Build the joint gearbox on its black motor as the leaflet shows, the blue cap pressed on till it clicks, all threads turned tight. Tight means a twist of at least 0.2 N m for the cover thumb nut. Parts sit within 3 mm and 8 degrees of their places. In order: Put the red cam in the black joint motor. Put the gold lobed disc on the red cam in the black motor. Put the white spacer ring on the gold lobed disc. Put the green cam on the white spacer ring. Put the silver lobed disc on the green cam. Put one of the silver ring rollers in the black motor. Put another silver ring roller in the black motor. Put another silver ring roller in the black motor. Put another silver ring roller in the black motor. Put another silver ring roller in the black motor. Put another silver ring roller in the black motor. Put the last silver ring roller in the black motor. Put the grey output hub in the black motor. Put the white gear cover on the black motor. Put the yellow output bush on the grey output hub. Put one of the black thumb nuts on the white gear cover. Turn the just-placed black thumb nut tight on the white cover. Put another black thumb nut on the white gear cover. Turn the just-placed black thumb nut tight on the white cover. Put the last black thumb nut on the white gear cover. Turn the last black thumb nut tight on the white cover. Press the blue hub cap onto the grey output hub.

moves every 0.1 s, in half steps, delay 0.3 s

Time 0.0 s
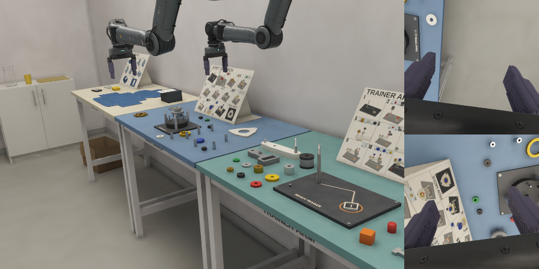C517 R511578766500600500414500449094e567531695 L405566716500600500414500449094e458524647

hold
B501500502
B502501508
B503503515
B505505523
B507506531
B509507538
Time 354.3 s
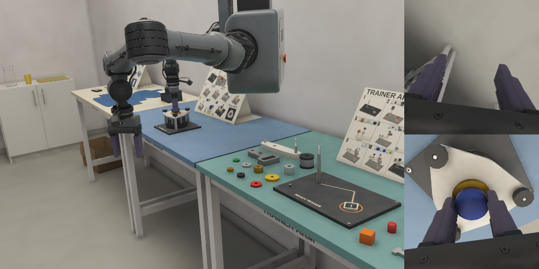C517 R455623775500600500512500401042e522528764 L433607562500600500403500525067e467515501

hold
R500496500
R500500500499500498516
hold
R500500500
hold
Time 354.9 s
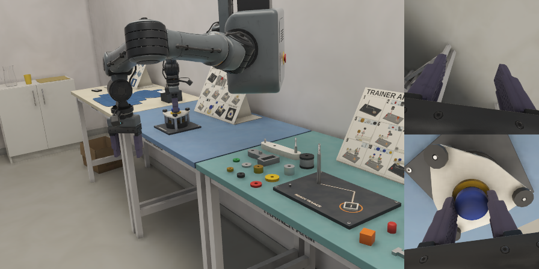C517 R455623775500600501512501401042e522528764 L433607562500600500403500525067e467514501

hold
hold
R500498500
R500478500
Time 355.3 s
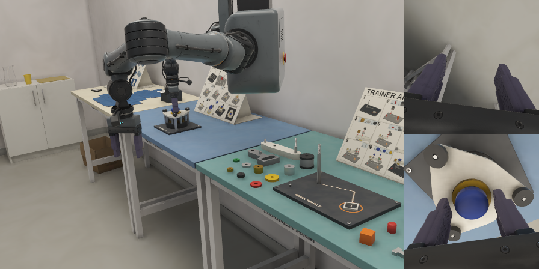C517 R455623775501600500512500401058e522528764 L433607562500600500403500525067e467514501

R500452500500500500536
R501430502e514466503
R500416500e512452499
R500414500e508456497
R500424500e507462495
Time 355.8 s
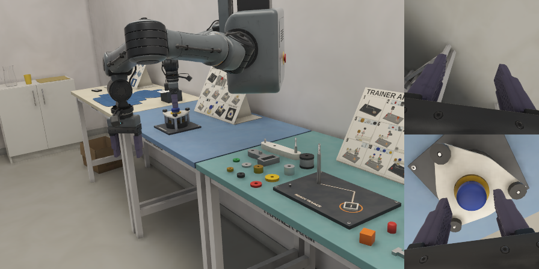C517 R455616775500600500512500401058e523526764 L433607562500600500403500525067e467515501

R500440500e503464493
R500452500e501472494
R500474500500500500500e501486497
R500492500
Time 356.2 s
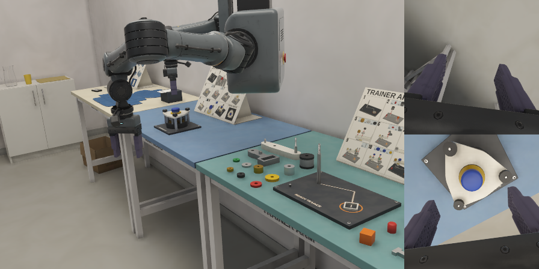C517 R455598775500600500512500401094e525517764 L433607562500600500403500525067e467514501

R500500500
hold
hold
hold
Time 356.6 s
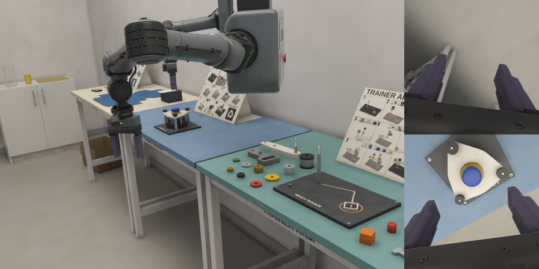C517 R455593775500600500512500401094e525513763 L433607562500600500403500524067e467515501

hold
hold
hold
hold
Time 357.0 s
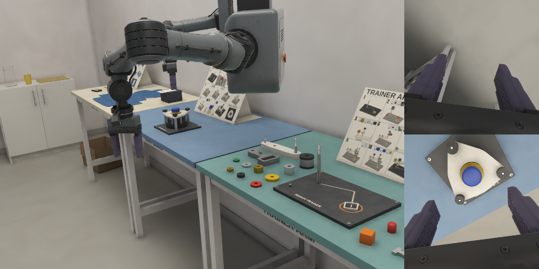C517 R455593775500600500512500401094e525513763 L433607562500600500403500525067e467514501

hold
hold
hold
hold
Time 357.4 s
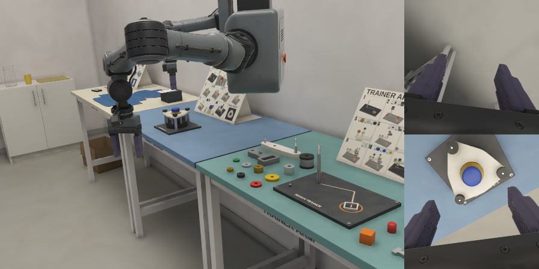C517 R455593775500600500512500401094e525513763 L433607562500600500403500525067e467514501

done
